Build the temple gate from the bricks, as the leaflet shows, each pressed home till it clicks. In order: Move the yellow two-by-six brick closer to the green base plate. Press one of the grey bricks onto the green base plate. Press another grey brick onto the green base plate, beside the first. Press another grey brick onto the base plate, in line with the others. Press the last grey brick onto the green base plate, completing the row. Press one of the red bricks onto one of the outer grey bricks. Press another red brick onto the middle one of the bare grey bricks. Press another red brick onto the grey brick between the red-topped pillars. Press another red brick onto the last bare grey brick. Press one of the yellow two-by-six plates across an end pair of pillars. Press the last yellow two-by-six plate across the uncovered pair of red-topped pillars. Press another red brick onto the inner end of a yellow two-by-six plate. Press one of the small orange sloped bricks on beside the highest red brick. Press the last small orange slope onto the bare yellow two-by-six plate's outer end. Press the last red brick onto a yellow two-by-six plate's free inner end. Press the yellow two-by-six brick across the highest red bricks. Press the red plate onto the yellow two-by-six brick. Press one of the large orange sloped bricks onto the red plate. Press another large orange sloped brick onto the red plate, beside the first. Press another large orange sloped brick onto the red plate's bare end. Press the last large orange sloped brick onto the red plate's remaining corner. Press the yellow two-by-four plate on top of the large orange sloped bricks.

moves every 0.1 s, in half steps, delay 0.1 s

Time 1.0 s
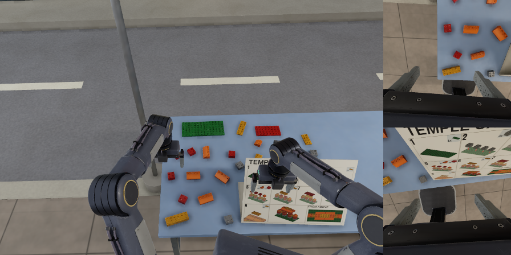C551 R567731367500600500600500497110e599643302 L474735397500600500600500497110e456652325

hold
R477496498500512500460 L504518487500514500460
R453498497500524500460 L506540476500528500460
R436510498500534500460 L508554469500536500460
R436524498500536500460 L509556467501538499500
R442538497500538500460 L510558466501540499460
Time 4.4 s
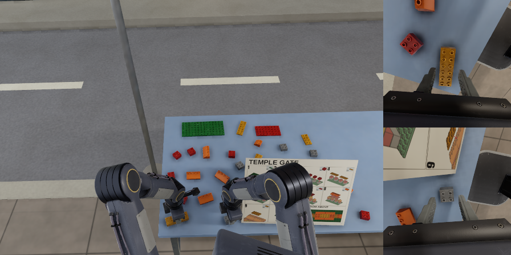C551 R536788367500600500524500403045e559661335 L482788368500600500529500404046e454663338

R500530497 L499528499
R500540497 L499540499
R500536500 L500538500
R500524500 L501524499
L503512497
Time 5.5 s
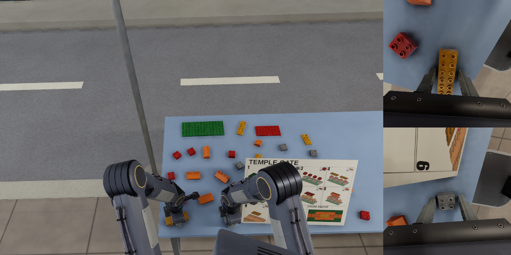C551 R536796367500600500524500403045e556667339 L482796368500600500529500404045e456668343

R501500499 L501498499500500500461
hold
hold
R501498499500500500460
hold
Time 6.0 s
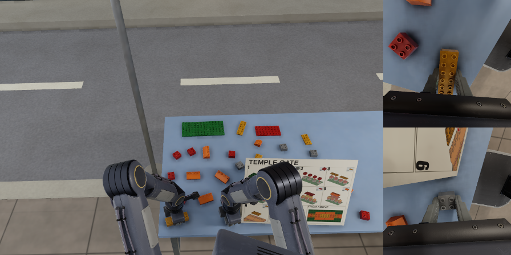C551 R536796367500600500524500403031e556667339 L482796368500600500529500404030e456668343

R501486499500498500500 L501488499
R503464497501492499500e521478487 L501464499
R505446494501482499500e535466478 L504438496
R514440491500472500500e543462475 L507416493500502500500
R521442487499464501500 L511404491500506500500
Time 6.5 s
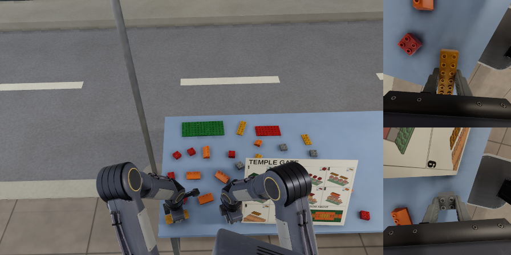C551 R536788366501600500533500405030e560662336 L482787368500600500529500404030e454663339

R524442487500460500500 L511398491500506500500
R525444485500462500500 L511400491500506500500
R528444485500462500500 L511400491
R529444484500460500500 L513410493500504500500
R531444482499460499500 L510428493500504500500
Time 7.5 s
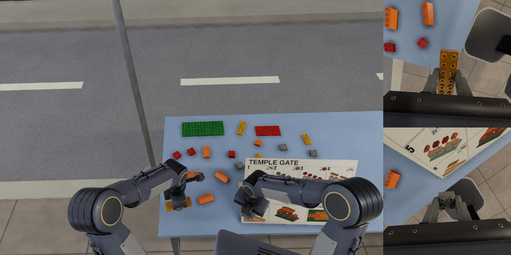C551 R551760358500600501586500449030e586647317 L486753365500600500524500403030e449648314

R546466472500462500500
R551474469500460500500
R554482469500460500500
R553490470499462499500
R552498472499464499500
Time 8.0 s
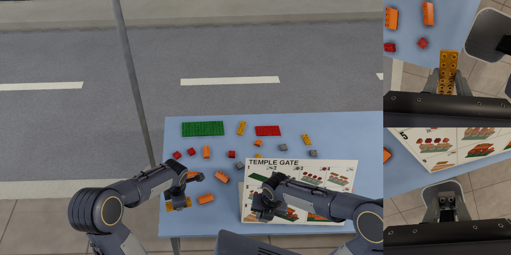C551 R564753351500600501598500482030e597643303 L486754365500600500524500403030e449648314

R539502476500474500500
R519502488500488500500
hold
hold
hold
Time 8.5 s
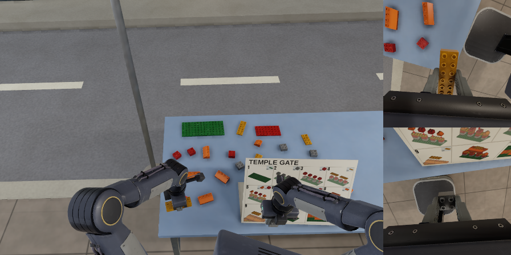C551 R570754348500600500600500497030e601643298 L486754365500600500524500403030e449648314

B500502500
B501507500
B502516499
B504524499
B505533498
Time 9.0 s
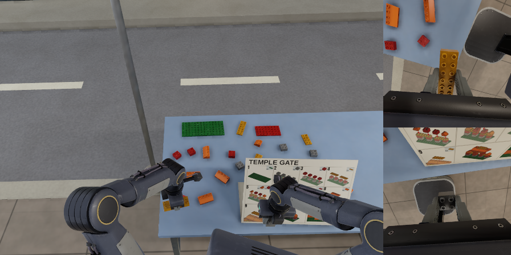C551 R567754348500600500600500497030e598643298 L482753366500600501523501403030e446648314

B506541498
B507548498
B508554498
B509560497
B510565497
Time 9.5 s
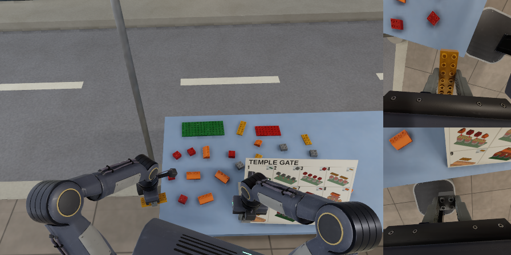C551 R544754352500600500600500496030e577643302 L459754370500600500523500403030e425648319

B510569497
B510570497
B511573497
B511574497
B511575496
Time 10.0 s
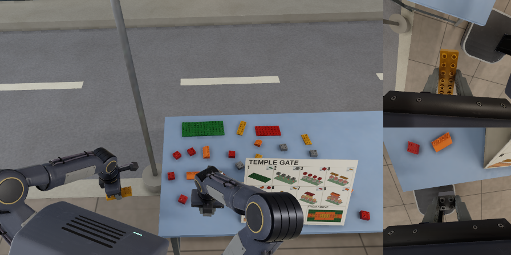C551 R509754359500600500600500495030e542643307 L425754378500600501522500402030e391648326

B510573496
B510569497
B510566497
B510563497
B508557498
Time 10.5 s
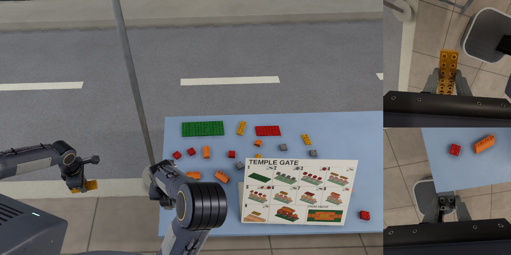C551 R473754365500600500600500494030e506643314 L390754385500600500520500402030e354648334

B507551498
B507545498
B506537498
B504530499
B503520499
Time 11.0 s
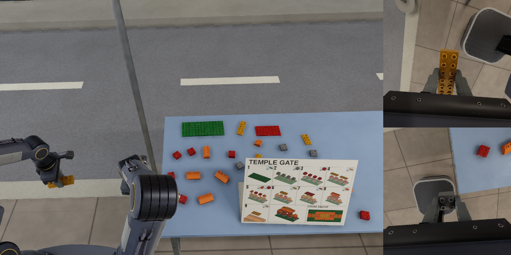C551 R450754370500600500600500493030e481643318 L367754391500600500520500402030e330648340

B502511500
B501505499
B502503499
B505505498
B508509496
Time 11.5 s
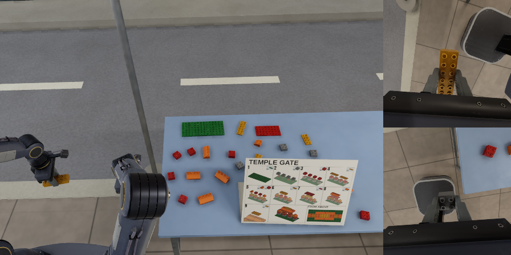C551 R446754371500600500600500492030e475643320 L363753392500600501519501402030e324648342

B511513494
B514516493
B518520492
B520523490
B524527488
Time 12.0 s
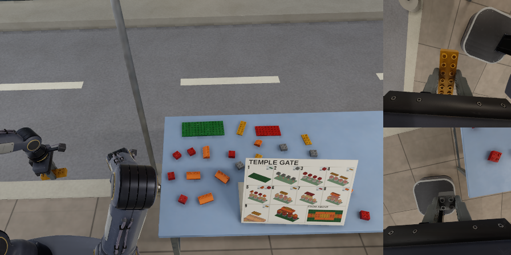C551 R441754378500600500600500490030e469643325 L358753400500600501517500401030e318648350

B527529487
B529531486
B532535485
B534538484
B537541482
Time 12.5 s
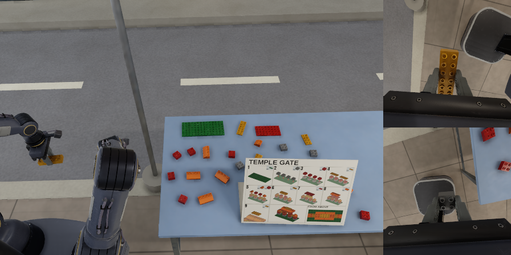C551 R430754391500600500599500485030e456643337 L348754418500600500512500401030e307648369

B539543481
B541546480
B544548479
B544548479
B547551478
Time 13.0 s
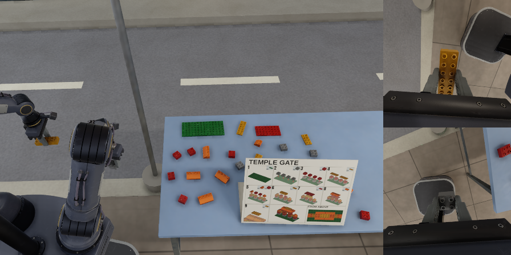C551 R416754412500600500598500478030e439643355 L336754444500600500505500400030e292648397

B547552477
B550555476
B551556476
B552556476
B553557474
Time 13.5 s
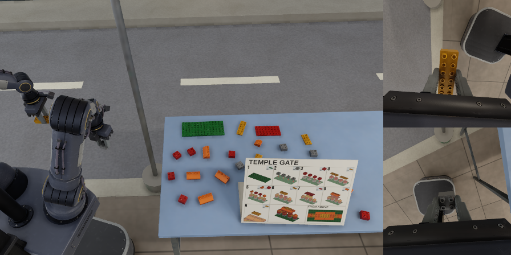C551 R401754438500600500595500470030e419643379 L324754477500600500497500400030e276648433

B553557475
B553557475
B553558475
B554559474
B554559474
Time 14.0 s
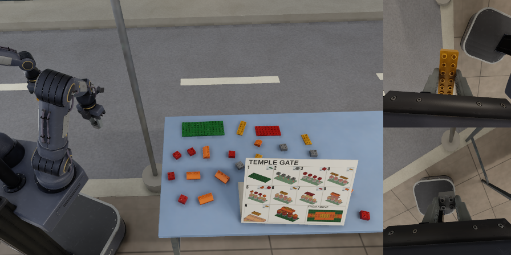C551 R387754467500600500592500461030e400643407 L314754513500600500488500401030e263648474

B553557474
B552556475
B553558475
B550555476
B549554477
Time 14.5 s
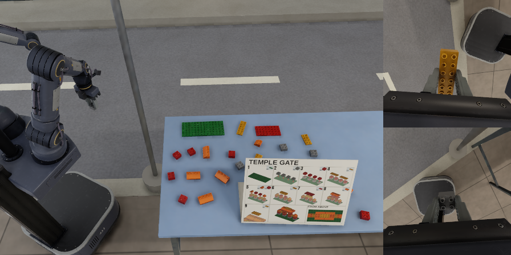C551 R376754498500600500588500453030e383643436 L308754551500600500478500402030e253648516

B549553477
B547551478
B545549478
B544548479
B542546480
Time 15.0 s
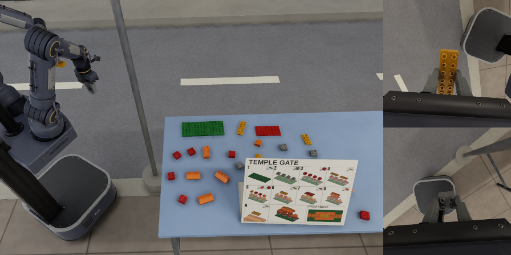C551 R369754526500600500584500446030e371643464 L305754584501600500471500404030e248648555

B539543481
B537540482
B535539483
B532536484
B530533486
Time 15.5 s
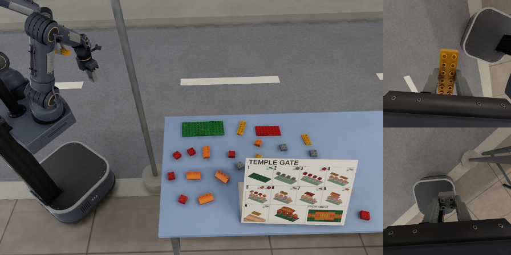C551 R365754549500600500581500441030e362643488 L305754611500600500464500407030e246648586

B528530487
B525528488
B521524490
B518520491
B515517492
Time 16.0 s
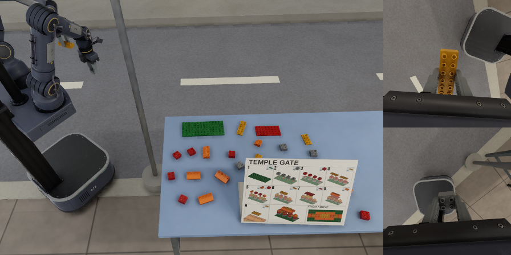C551 R363754564500600500578500437030e357643504 L306754629501600500460500408030e245648608

B512514494
B509511496
B506507497
hold
B502501499
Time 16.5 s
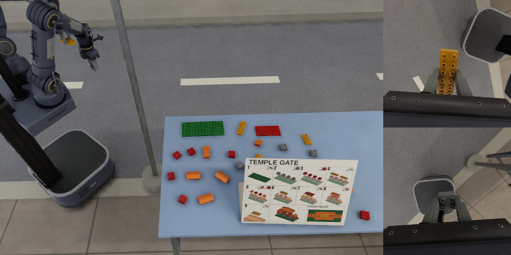C551 R362754570500600500577500436030e355643511 L306754636501600500459500409030e246648617

B503502496
B506504493
B509506489
B513507486
B516509482
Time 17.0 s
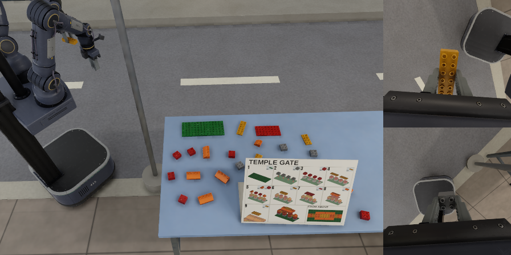C551 R364754571500600500575500434030e355643513 L309754638501600500456500410030e248648621

B519511478
B521513475
B525514472
B528516468
B530517465
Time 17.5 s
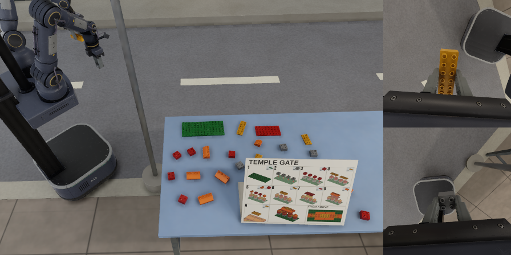C551 R369754576500600500569500428030e356643518 L321754647501600500449500414030e257648635

B534520461
B536521459
B539522455
B542523452
B545525449
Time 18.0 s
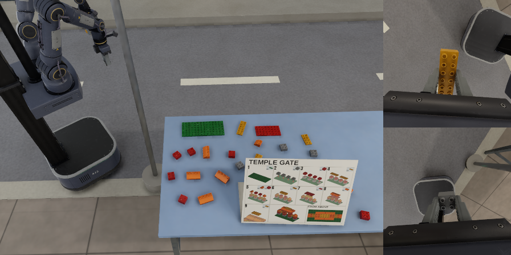C551 R379754582500600500558500418030e357643526 L342754660501600500437500423030e276648656

B547526446
B549527444
B551528442
B554529439
B557530436
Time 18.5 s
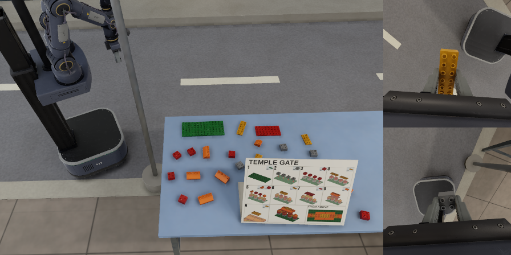C551 R394754588500600500540500408030e361643538 L373753672501600500423500437030e307648680

B557531435
B559533432
B560533431
B563533430
B564533428
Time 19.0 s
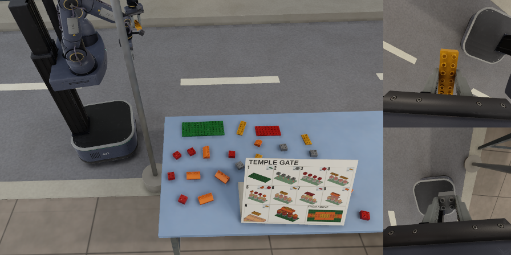C551 R413754592500600500517500401030e369643551 L413754678501600500410500457030e350648702

B566535426
B568536423
B568536424
B569536422
B570537421
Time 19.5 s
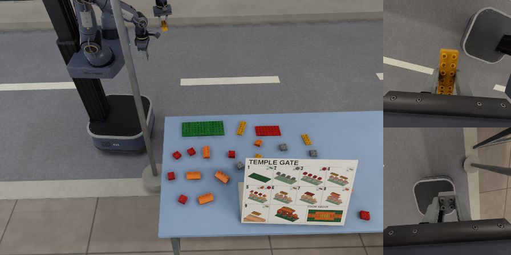C551 R434754590500600500490500401030e381643562 L458754673500600500401500483030e403648713

B569536422
B570537421
B572538418
B572538419
B571537421
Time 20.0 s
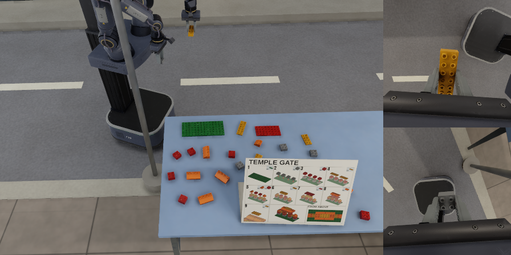C551 R456754582500600500462500407030e397643570 L502754655500600499401500512030e461648709

B572537419
B571536420
B571537420
B571537420
B570537421
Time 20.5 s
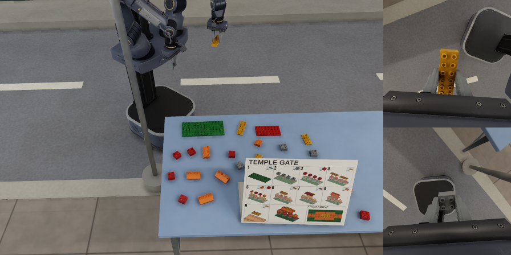C551 R474754568500600500437500422030e414643574 L539754625500600499408500540030e515648688

B568536423
B568536423
B567535424
B565534427
B563534429
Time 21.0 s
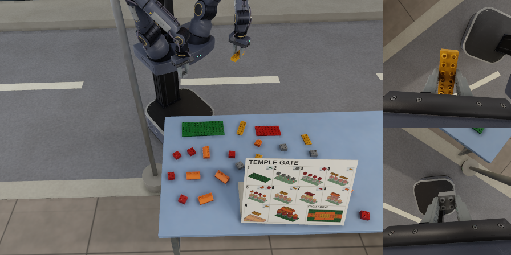C551 R488754550500600500418500442030e432643572 L566754587500600499423500563030e560648654

B562533430
B561533431
B558531434
B557531435
B555530438
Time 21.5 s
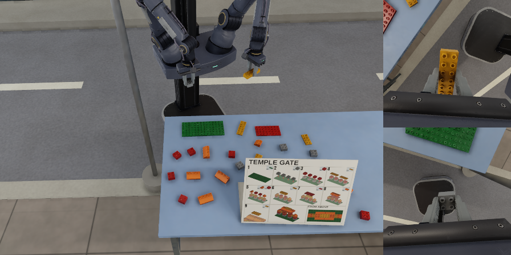C551 R495754532500600500407500464030e446643567 L580754549500600499441500580030e591648614

B553529439
B551528442
B548526446
B546525448
B542524451
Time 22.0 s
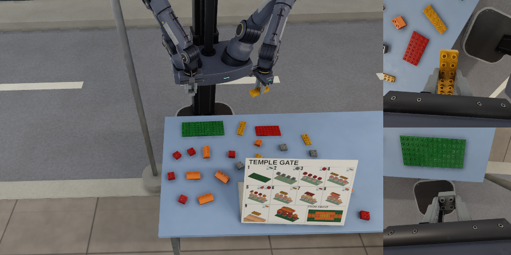C551 R498754515500600500401500484030e457643559 L584754514500600500459500591030e609648575

B540523454
B538522457
B535519461
B532518462
B529517466
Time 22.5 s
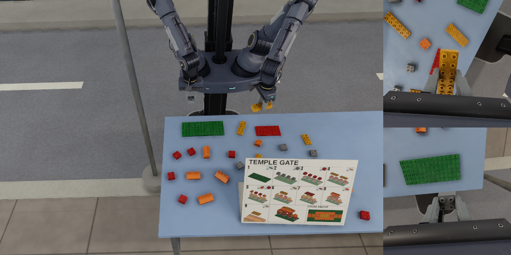C551 R497754502500600500400500500030e464643552 L582754488500600500474500596030e617648543

B526516469
B524514473
B520512477
B517510480
B515508483
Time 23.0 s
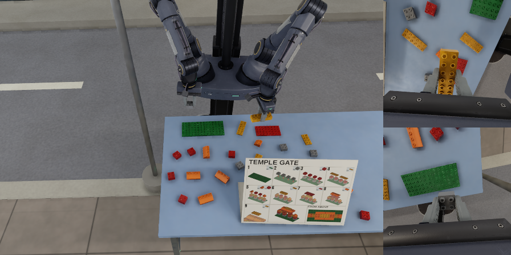C551 R496754494500600500401500510030e468643547 L579754471500600500483500599030e619648522

B511506487
B508505491
B505503494
hold
hold
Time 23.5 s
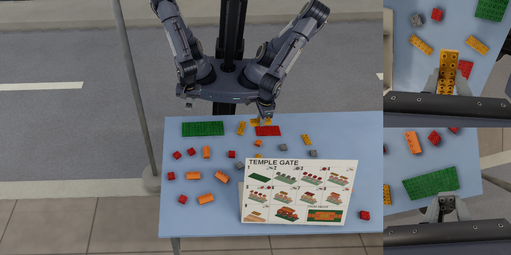C551 R495754492500600500401500514030e470643545 L577754465500600500487500599030e619648513

hold
hold
R501502501 L499502501
R506518503500498500500 L486518503500502500500
R510540504500494500500 L472538504500504500500
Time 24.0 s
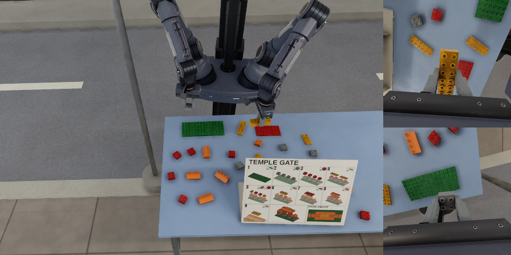C551 R495754492500600500401500514030e470643545 L577754465500600499487500599030e619648512

R514562502500492500500 L456562503500506500500
R520576502500490500500 L445576503500506500500
R521586504500488500500 L441582505500508500500
R523588505499488499500 L441582505499508501500
R523588505499488499500 L439584506499508501500
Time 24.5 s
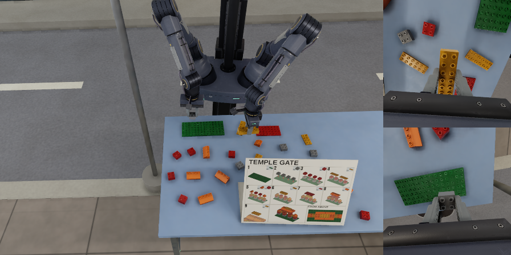C551 R499773492500600501400500505030e473647528 L564772466500600500493500600030e610655498

R521578504499490501500 L442578506499508501500
R519566504499492501500 L451568506
R514550502500494500500 L465550502500504500500
R506526503499496499500 L480524503
L493508502
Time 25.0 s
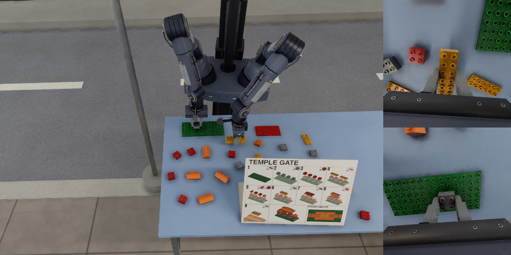C551 R504790493500600501400500498030e485656509 L551790467500600500498500600030e594666485

R500498503
hold
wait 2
L500498503
R503500500
hold
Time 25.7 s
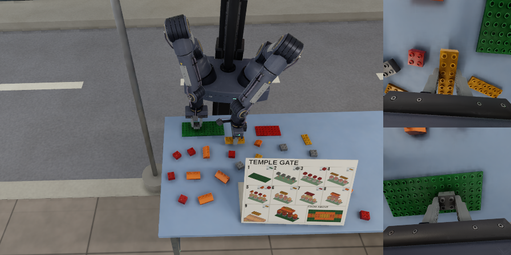C551 R504791493500600500400500497030e486657508 L551790467500600500498500600030e592667484

hold
hold
R500504503 L501516501
R499510504 L501532501
R500512503 L499532501
